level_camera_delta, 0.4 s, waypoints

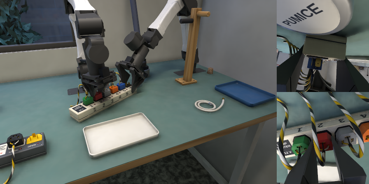R -166 296 582, 10 99 -2, 65 -5 76, 31. L -49 331 698, -48 69 -54, 75 0 -66, 60. Camera 1156, 0 45 89, 100 1 0

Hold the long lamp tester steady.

R503499500487497509490 L500500500500499500490
